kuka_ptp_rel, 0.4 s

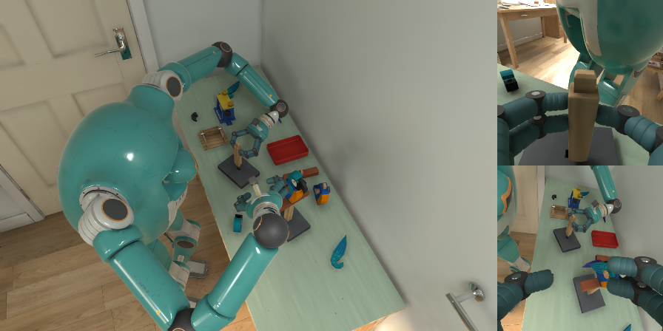R joints 69 53 -16 107 120 -88 33, 397 -74 397, -21 79 -58, 84 45 30, 49, tips 0 -34 131, 12 33 132, -12 33 132. L joints 43 77 -57 94 -33 89 153, 269 253 123, -57 -76 -29, -81 59 4, 18, tips 0 20 129, 12 -16 130, -12 -16 130. Torso joints 458. Base. Camera 465 -626 1249, -10 59 -80, 99 16 -1

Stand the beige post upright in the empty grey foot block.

R: PTP_REL {A1 0.08, A2 -0.06, A3 -0.07, A4 -0.10, A5 -0.05, A6 -0.02, A7 -0.01}
R: GRIP(50.0)
L: PTP_REL {A1 0.07, A2 -0.95, A3 -0.44, A4 -0.50, A5 -1.11, A6 -0.81, A7 -0.06}
L: GRIP(3.3)
